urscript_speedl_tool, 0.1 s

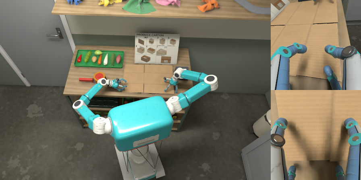R 324 1609 1070, -18 98 2, 73 12 67, 126, tips 0 -73 123, 73 0 123, 0 72 123, -73 0 123. L -100 1587 1071, 87 47 18, 43 -50 -75, 106, tips 0 31 123, 32 0 123, 0 -88 115, -32 0 123. Base. Camera 1642, 0 84 54, 100 0 0

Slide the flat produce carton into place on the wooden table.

speedl(in_tool([0.002, -0.005, 0.027, 0.00, 0.00, 0.00]), a=5) # right
rq_move(0) # right
set_thumb([0.000, 0.000, 0.000]) # right
set_index([0.000, 0.000, 0.000]) # right
set_middle([0.000, 0.000, 0.000]) # right
set_ring([0.000, 0.000, 0.000]) # right
speedl(in_tool([-0.013, -0.004, 0.022, 0.00, 0.00, 0.00]), a=5) # left
rq_move(40) # left
set_thumb([0.000, 0.000, 0.000]) # left
set_index([0.000, 0.000, 0.000]) # left
set_middle([0.000, 0.000, 0.000]) # left
set_ring([0.000, 0.000, 0.000]) # left
set_base([0.000, 0.000, 0.00])
